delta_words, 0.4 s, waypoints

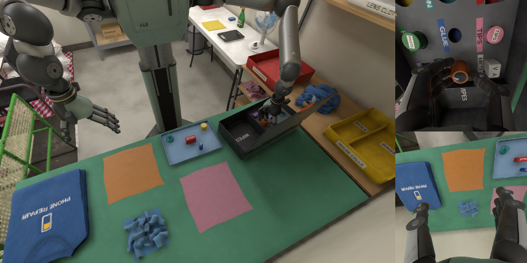R -339 464 342, 0 100 0, 93 0 36, 126, tips 0 -75 145, 23 74 147, 0 74 147, -23 74 147. L 373 743 619, -1 100 3, 33 3 -95, 35, tips 0 26 145, 23 -21 146, 0 -27 147, -23 -23 146. Base. Camera 820, 0 81 59, 100 0 0

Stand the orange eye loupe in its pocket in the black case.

R right 0 L down 4 close 15t500495499i500501500m500507499r500501500 B500500500
